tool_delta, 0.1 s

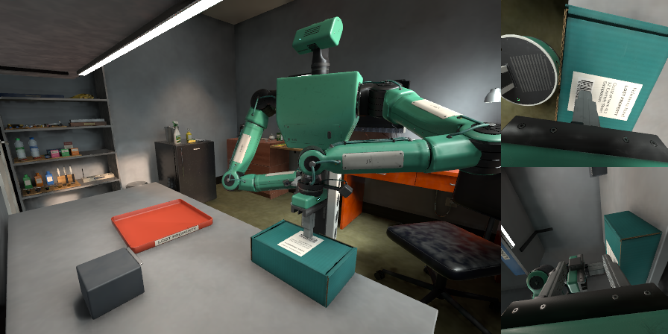R 147 273 742, -51 1 -86, 1 100 1, 60. L 158 333 587, -1 100 0, -71 -1 -70, 0. Base. Camera 429, 0 23 97, 100 2 0

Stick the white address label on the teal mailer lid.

R500501501500500500500 L500500512500500500500 B500500500
